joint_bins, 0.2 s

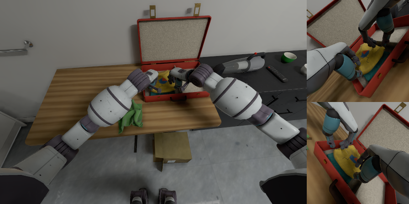R joints 40 43 -48 108 35 -52 19, 672 -131 100, 18 5 -98, 83 52 18, 20, tips 21 38 153, 30 79 154, 6 79 154. L joints 35 24 -44 110 10 -70 32, 656 8 101, 19 -1 -98, -93 32 -18, 20, tips 21 -38 153, 30 -78 155, 6 -78 155. Torso joints 560. Base. Head 0 56. Camera 111 0 728, 56 0 -83, 0 -100 0

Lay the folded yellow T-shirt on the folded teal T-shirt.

129 130 130 133 130 122 131 44 128 128 128 128 128 128 128 128 128 130 130 128 133 130 122 132 43 128 128 128 128 128 128 128 128 128 128 128 128 128 128 128
